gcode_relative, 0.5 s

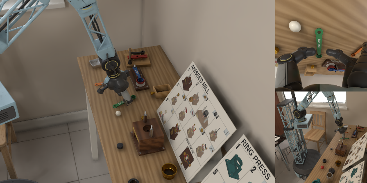R 663 -101 28, 28 6 -96, 4 100 8, 29, tips 0 -28 158, 30 124 157, 0 25 160, -30 125 157. Camera -75 -1192 1156, 46 61 -64, 80 -59 1

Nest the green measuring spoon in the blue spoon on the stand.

G91 G1 X1.1 Y-2.0 Z-10.1 A-0.2 B-0.5 C0.5 S24.8
M100 (thumb) 0.0 3.4 -0.1
M100 (middle) 0.0 -3.2 0.2
